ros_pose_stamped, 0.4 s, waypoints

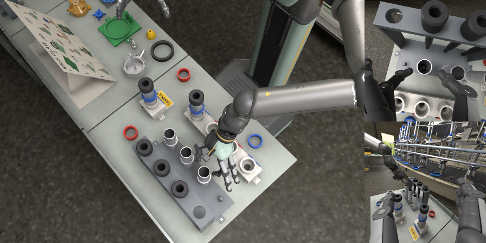R 499 -150 399, 62 78 -7, 77 -60 21, 126, tips 0 -75 145, 23 74 147, 0 74 147, -23 74 147. L 636 300 172, 50 5 -87, 11 -99 0, 51, tips 0 35 145, 23 -102 129, 0 -34 147, -23 -103 129. Base. Camera 833 502 1256, -20 -32 -93, -76 65 -6
right_pose: {position: {x: 0.4989, y: -0.1503, z: 0.3988}, orientation: {x: -0.622, y: -0.386, z: -0.642, w: 0.227}}
right_gripper: {position: 0.1261}
right_thumb: {thumb_x: 0.0000, thumb_y: -0.0753, thumb_z: 0.1451}
right_index: {index_x: 0.0230, index_y: 0.0736, index_z: 0.1467}
right_middle: {middle_x: 0.0000, middle_y: 0.0736, middle_z: 0.1467}
right_ring: {ring_x: -0.0230, ring_y: 0.0736, ring_z: 0.1467}
left_pose: {position: {x: 0.6360, y: 0.2998, z: 0.1722}, orientation: {x: -0.964, y: -0.055, z: -0.258, w: 0.013}}
left_gripper: {position: 0.0512}
left_thumb: {thumb_x: 0.0000, thumb_y: 0.0351, thumb_z: 0.1447}
left_index: {index_x: 0.0230, index_y: -0.1021, index_z: 0.1291}
left_middle: {middle_x: 0.0000, middle_y: -0.0337, middle_z: 0.1467}
left_ring: {ring_x: -0.0230, ring_y: -0.1026, ring_z: 0.1292}
base: {forward: 0.0000, left: 0.0000, turn_left: 0.000}

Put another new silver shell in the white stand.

right_pose: {position: {x: 0.4994, y: -0.1509, z: 0.3986}, orientation: {x: -0.622, y: -0.387, z: -0.642, w: 0.227}}
left_pose: {position: {x: 0.6493, y: 0.3010, z: 0.1363}, orientation: {x: -0.965, y: -0.052, z: -0.255, w: 0.011}}
left_gripper: {position: 0.0440}
left_thumb: {thumb_x: 0.0000, thumb_y: 0.0301, thumb_z: 0.1447}
left_index: {index_x: 0.0230, index_y: -0.1029, index_z: 0.1284}
left_middle: {middle_x: 0.0000, middle_y: -0.0287, middle_z: 0.1467}
left_ring: {ring_x: -0.0230, ring_y: -0.1018, ring_z: 0.1296}
base: {forward: -0.0003, left: 0.0004, turn_left: 0.000}
